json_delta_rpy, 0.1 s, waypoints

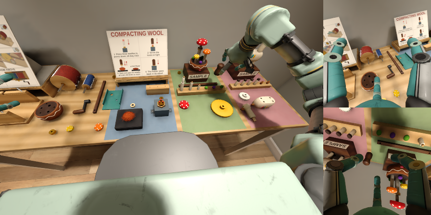R 556 -390 165, 41 -15 -90, 38 92 2, 73, tips 0 -45 146, 38 22 147, -38 22 146. L 384 479 272, 95 -24 -20, -16 -92 35, 142, tips 0 82 147, 71 -41 147, -71 -41 147. Base. Head -5 55. Camera 96 -6 498, 57 -5 -82, -9 -100 0

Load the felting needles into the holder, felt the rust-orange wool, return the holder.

{"right": {"position": {"x": 45.2, "y": -17.8, "z": -2.9}, "rotation": {"roll": -5.5, "pitch": -1.0, "yaw": 8.3}, "thumb": {"thumb_x": 0.0, "thumb_y": -0.8, "thumb_z": 0.2}, "index": {"index_x": 0.5, "index_y": 0.6, "index_z": -0.2}, "middle": {"middle_x": -0.1, "middle_y": 0.0, "middle_z": -0.1}}, "left": {"position": {"x": -0.4, "y": 0.8, "z": -0.5}, "rotation": {"roll": 0.0, "pitch": -0.1, "yaw": 0.0}}, "base": {"forward": 0.0, "left": -0.2, "turn_left": 0.0}}
